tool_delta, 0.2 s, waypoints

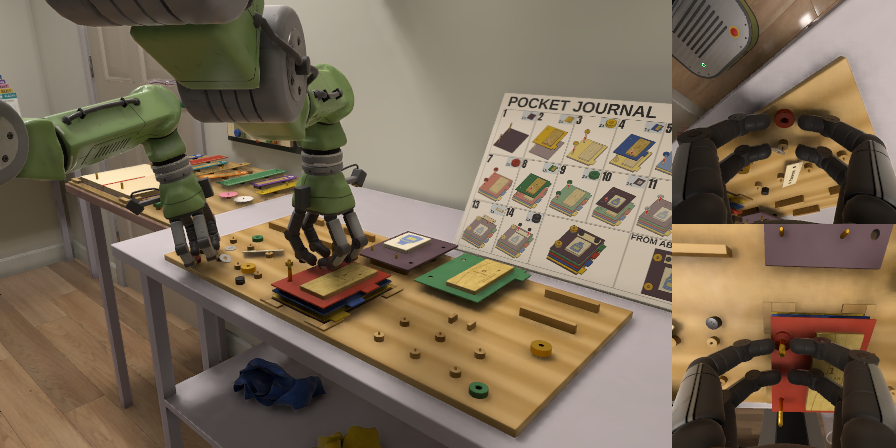R -23 343 796, 0 100 0, 75 0 -67, 14, tips 18 -16 131, 18 14 130, -18 11 129, -18 -11 129. L -230 367 889, 23 97 3, -14 0 99, 26, tips 18 21 131, 18 -21 130, -18 -21 131, -18 21 130. Base. Camera 1183, -1 33 94, 100 2 0

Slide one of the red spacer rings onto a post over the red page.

R500500498500499500500t500500499i500501501m500501500r500499500 L500500500500500500491t500496500i500505500m500505500r500495500 B500500500
